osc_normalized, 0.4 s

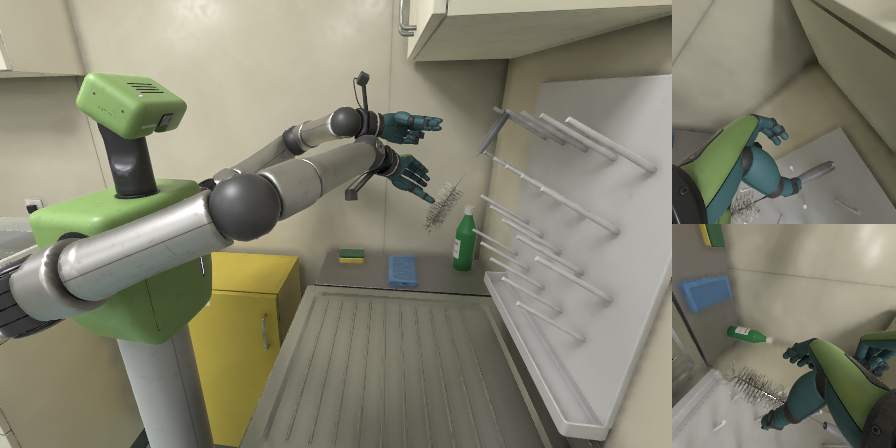R 606 318 378, 80 21 -56, -24 97 2, 91, tips 15 -7 124, 21 99 126, 4 99 125, -13 100 122, -27 98 105. L 618 364 540, 99 -13 -5, -12 -98 12, 60, tips 14 -9 125, 24 -85 125, 6 -85 125, -10 -40 66, -21 -39 60. Camera 598 -526 615, -24 90 -36, 97 25 -2

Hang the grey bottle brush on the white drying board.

[-0.351, -0.136, -0.040, 0.000, 0.000, 0.000, -0.88, 0.000, 0.000, 0.000, 0.000, 0.000, 0.000, 0.000, 0.000, 0.000, 0.000, 0.000, 0.000, 0.000, 0.000, 0.000, -0.043, 0.008, 0.000, 0.000, 0.000, 0.000, -0.25, 0.000, 0.000, 0.000, 0.000, 0.000, 0.000, 0.000, 0.000, 0.000, 0.000, 0.000, 0.000, 0.000, 0.000, 0.000]
